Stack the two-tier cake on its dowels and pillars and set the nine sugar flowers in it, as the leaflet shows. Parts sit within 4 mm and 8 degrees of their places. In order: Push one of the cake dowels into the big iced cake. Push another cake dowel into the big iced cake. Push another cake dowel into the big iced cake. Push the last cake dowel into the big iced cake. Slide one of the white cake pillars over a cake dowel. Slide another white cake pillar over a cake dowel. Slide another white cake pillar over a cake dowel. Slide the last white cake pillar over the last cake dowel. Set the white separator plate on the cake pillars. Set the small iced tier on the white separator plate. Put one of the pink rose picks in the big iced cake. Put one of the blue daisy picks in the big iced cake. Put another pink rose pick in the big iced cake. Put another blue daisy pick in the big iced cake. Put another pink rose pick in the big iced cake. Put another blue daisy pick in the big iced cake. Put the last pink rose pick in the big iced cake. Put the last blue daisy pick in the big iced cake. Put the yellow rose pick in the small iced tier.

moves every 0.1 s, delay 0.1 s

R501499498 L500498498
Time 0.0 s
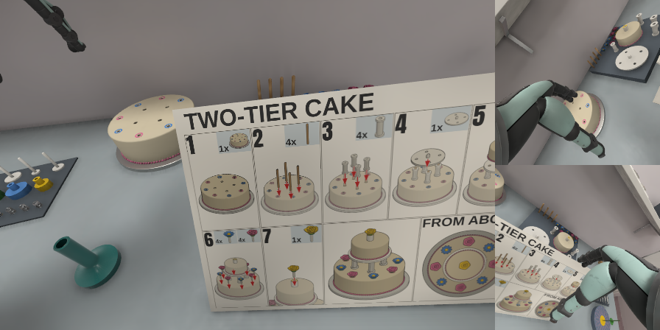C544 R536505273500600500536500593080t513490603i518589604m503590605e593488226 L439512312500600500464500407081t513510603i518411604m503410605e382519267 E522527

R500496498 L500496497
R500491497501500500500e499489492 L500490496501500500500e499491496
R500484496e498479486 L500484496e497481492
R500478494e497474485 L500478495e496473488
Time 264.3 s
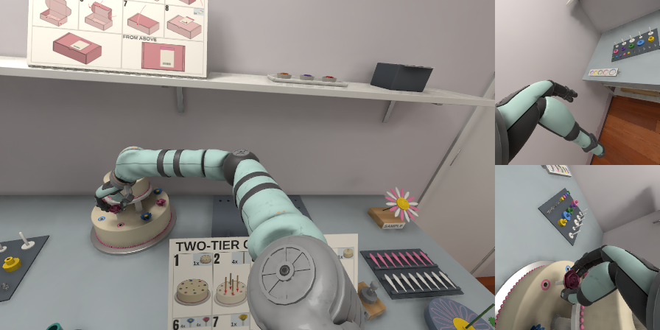C529 R409613371499598521400500495030t513517604i519559605m505560605e504561352 L380527178500600500591500459081t513510603i518411604m503410605e450508119 E434527

hold
R501499499
hold
R503502498
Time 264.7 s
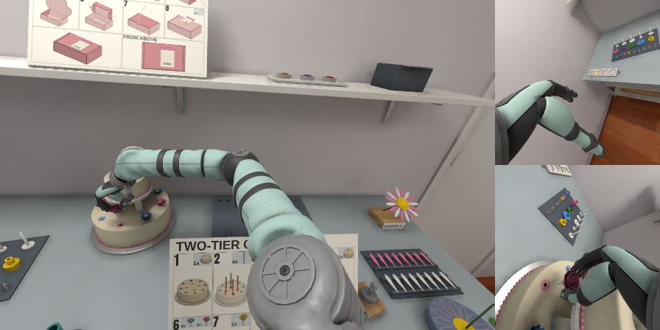C529 R409613371499598521400500495030t513517604i519559605m505560605e504561352 L379527178500600500591500459081t513510603i518411604m503410605e451508119 E434527

R505508496
R504511496
R503509498
R501507499
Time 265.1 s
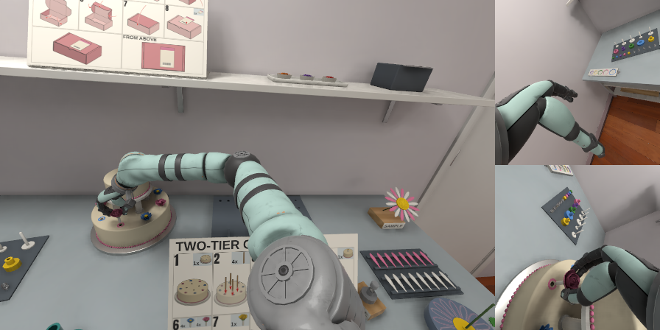C529 R410617370499598521400500495030t513517604i519559605m505560605e505562352 L379527178500600500591500459081t513510603i518411604m503410605e450508119 E434527

R501506499
R501508499
R501511500
R501513500t499502500i500499500m500499500
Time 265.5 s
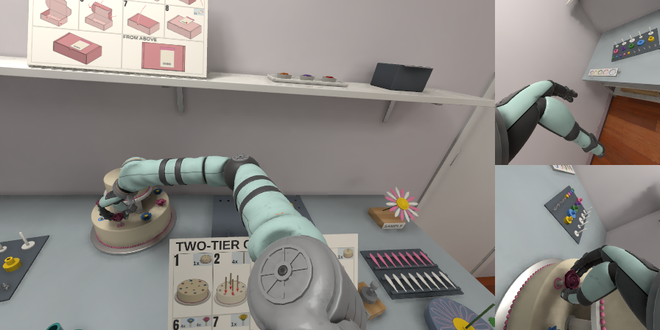C529 R410622370499598521400500495030t513517604i519559605m505560605e505564352 L379527178500600500591500459081t513510603i518411604m503410605e450508119 E434527

R501512500
R501509500
hold
R501499499
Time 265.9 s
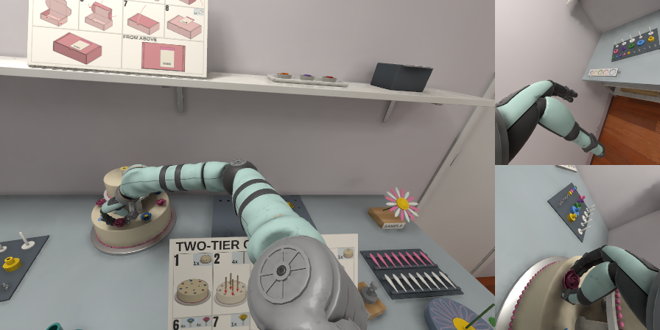C529 R410627370499598521400500495030t512517604i520559606m505560605e504567351 L379527178500600500591500459081t513510603i518411604m503410605e450508119 E434527

Rt500502500i500498500
Rm500499500
Rt500501500i500499500
Rt500499500i500501500m500501500
Ri500502500
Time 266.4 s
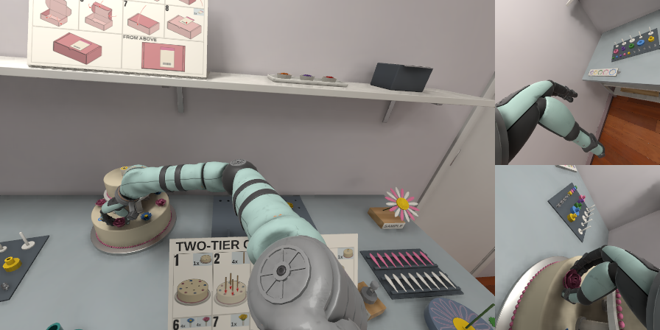C529 R410627370499598521400500495029t512518604i520558606m505560605e504567351 L379527178500600500591500459081t513510603i518411604m503410605e450508119 E434527

Rt500498500i500503500m500502500
Rt500497500i500503500m500503500
Rt500493500i500508500m500506500
Ri500508500m500507500
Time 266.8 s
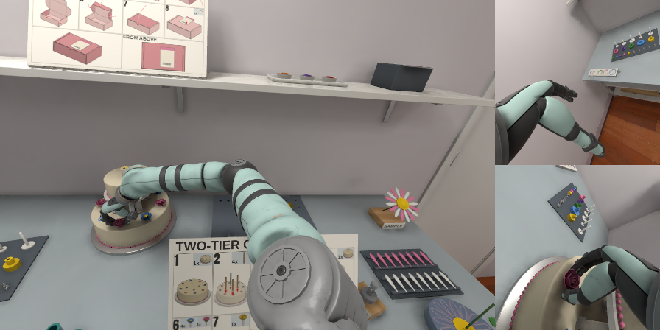C529 R410627370499598521400500495033t512516604i520561606m505562605e504567351 L379527178500600500591500459081t513510603i518411604m503410605e450508119 E434527

hold
hold
hold
R501491499
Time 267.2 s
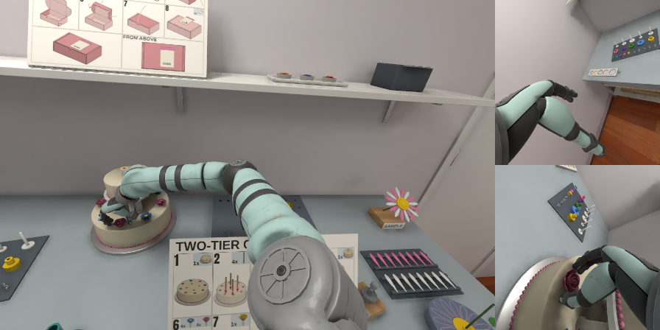C529 R410627370499598521400500495046t512510604i520569606m506568605e504567351 L379527178500600500591500459081t513510603i518411604m503410605e450508119 E434527

R501477499e502487502
R501465499500503500500e502480503
R501457499500508500500
R500452499500511500500
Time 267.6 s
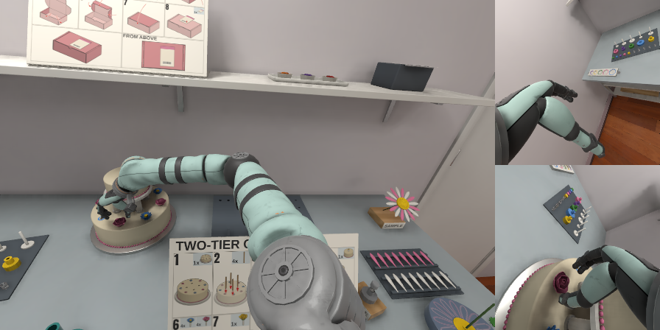C529 R411615370500598521400500499046t512510604i520569606m506569605e506558352 L380527178500600500591500459081t513510603i518411604m503410605e451508119 E434527

R500448499500513500500
R502446500500514500500
R504445500500514500500
R514451500500514500500
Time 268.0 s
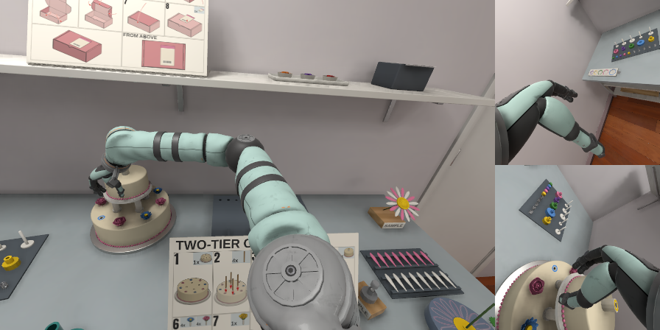C529 R411593370504598521402500519046t512510604i520569606m506569605e506548352 L380527178500600500591500459081t513510603i518411604m503410605e451508119 E434527

R528460500500514500500
R541475501500514500500
R550493502500514500500
R553505503499515499500
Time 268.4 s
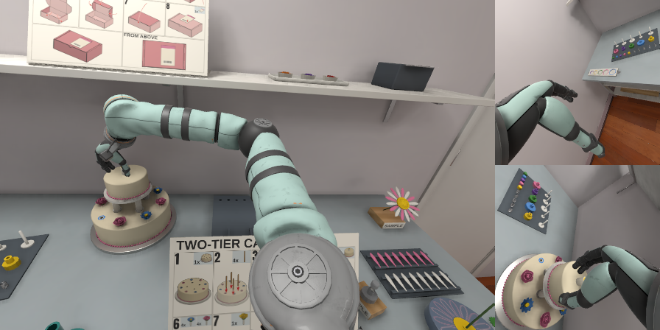C529 R422579370507598520407499537046t512510604i520569606m506569605e515541352 L380527178500600500591500459081t513510603i518411604m503410605e451508119 E434527

R553510503499515499500
R553512502500514499500
R553512502499514499500
R554512502499514499500
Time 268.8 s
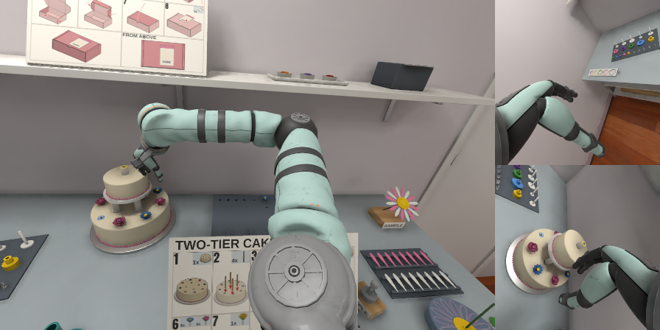C529 R445582372511598518418499557046t512510604i520569606m506569605e534537351 L380527178500600500591500459081t513510603i518411604m503410605e450508119 E434527

R554512501499514499500
R553512503500514499500
R553512506500515499500
R551512511499515500500
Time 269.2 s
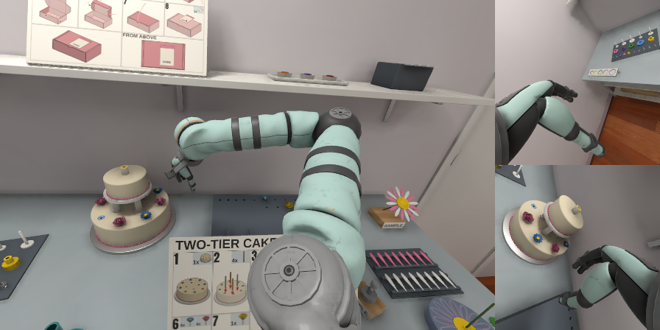C529 R468588373515598515432499573046t512510604i520569606m506569605e551531344 L380527178500600500591500459081t513510603i518411604m503410605e450508119 E434527

R549512517499514500500e524491482
R545511525500514499500e518496487
R541511532500514499500
R538511536500514499500
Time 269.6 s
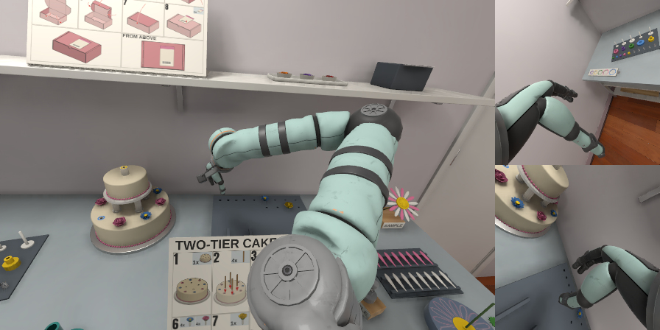C529 R489594381517598510450500587046t512510604i520569606m506569605e562527336 L379527178500600500591500459081t513510603i518411604m503410605e450508120 E434527

R535511538500515500500
R534510540500515500500
R534510540501514499500
R533510540501514499500
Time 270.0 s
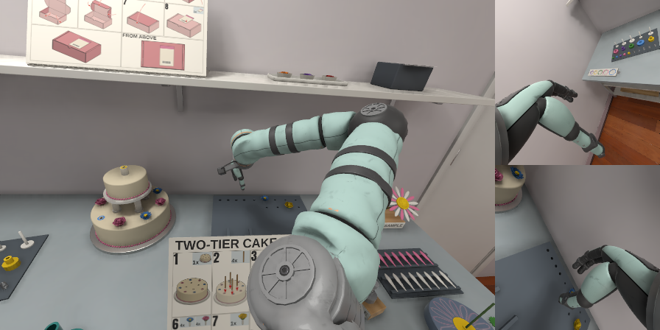C529 R506599397519598505471501596046t512510604i520569606m506569605e562526335 L379527178500600500591500459081t513510603i518411604m503410605e450508119 E434527

R533509540501514500500
R533510540501514500500
R533512540501514500500
R531517538501514500500
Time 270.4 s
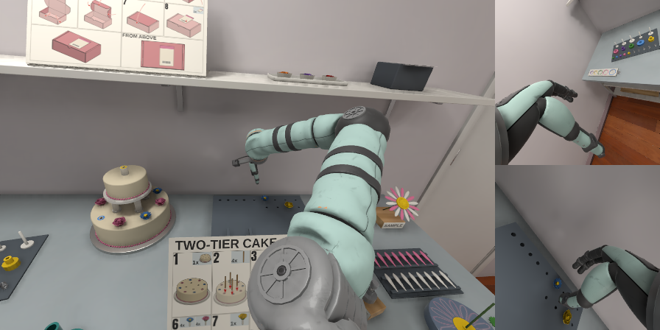C529 R520604415520598501492500600046t512510604i520569606m506569605e557529340 L379527178500600500591500459081t513510603i518411604m503410605e450508119 E434527

R529524534501514500500
R521531526501514500500
R510537513501513499500
R504537504501510499500
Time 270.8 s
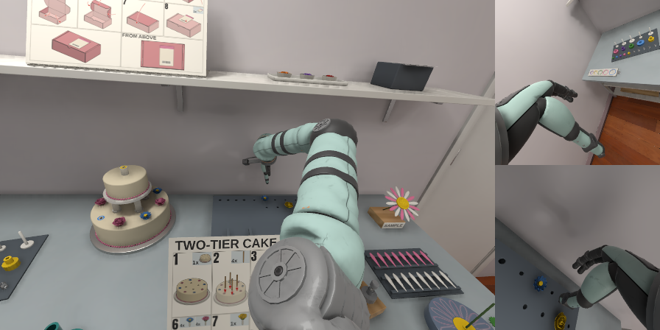C529 R533615430520598497514501599046t512510604i520569606m506569605e548538347 L379527178500600500591500459081t513510603i518411604m503410605e450508119 E434527

R500532500500506500500
R499521498500503500500
R500508498
hold
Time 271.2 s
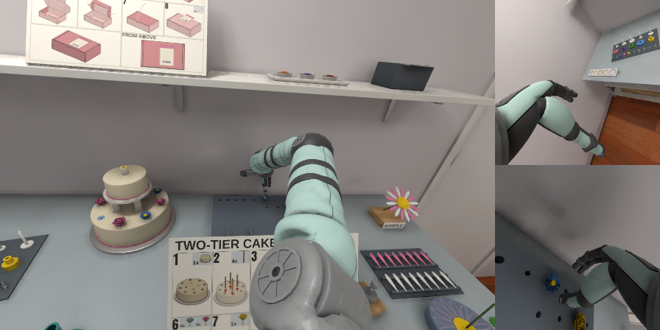C529 R534629431520598494525500597046t512510604i520569606m506569605e542547351 L380527178500600500591500459081t513510603i518411604m503410605e450508119 E434527

hold
hold
R499505499e493502502
R498512499e490506503
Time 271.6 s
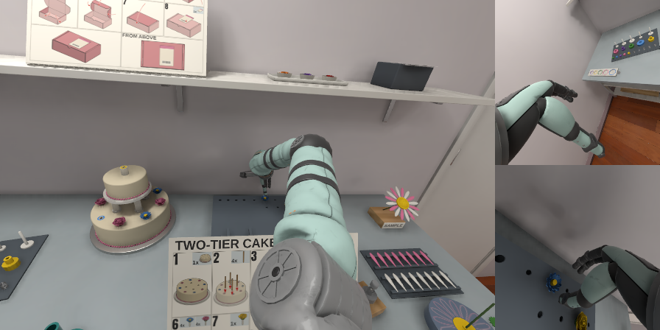C529 R534631431520598495525500597046t512510604i520569606m506569605e540548351 L379527178500600500591500459081t513510603i518411604m503410605e450508119 E434527

R498516499e492511503
R500518499
R500516498
R501510498
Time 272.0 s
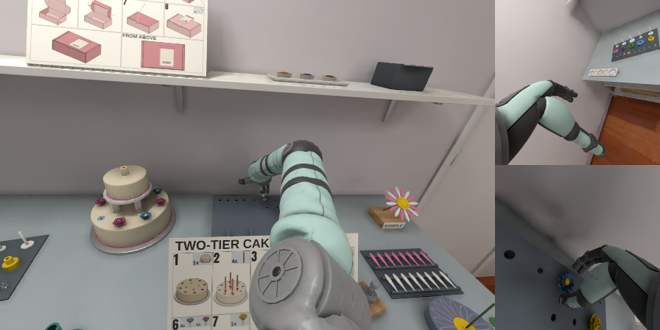C529 R533638431520598495525500597046t512510604i520569606m506569605e538552352 L379527178500600500591500459081t513510603i518411604m503410605e450508119 E434527

R501504499
hold
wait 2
Rt501506500i500495500m500495500
hold
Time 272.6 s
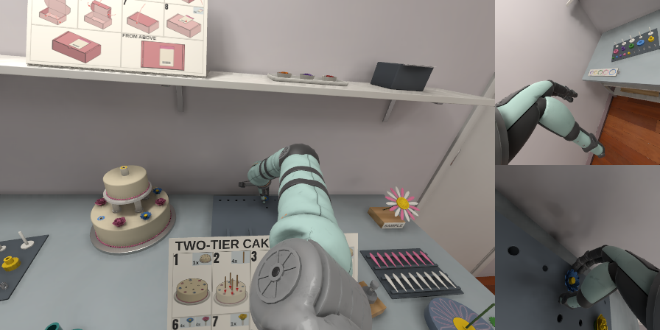C529 R533641431520598495525500597046t512510604i520569606m506569605e537554353 L379527178500600500591500459081t513510603i518411604m503410605e450508119 E434527

Rm500495500
Rt500504500i500502500m500495500
Rt500504500m500495500
Rm500495500
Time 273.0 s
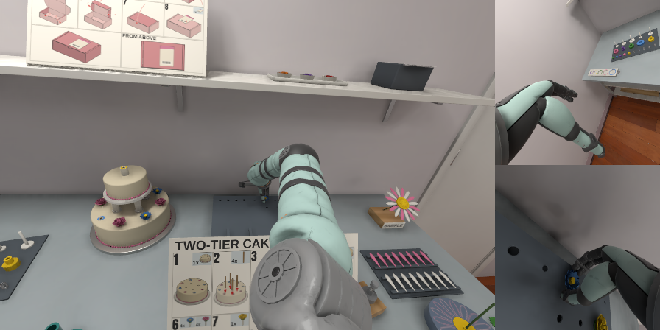C529 R533641431520598495525500597036t513516604i520565606m505563605e537554353 L379527178500600500591500459081t513510603i518411604m503410605e450508119 E434527

Rt500499500i500499500m500499500
Rt500501500i500497500
R500490499
R500477499t500502500m500499500
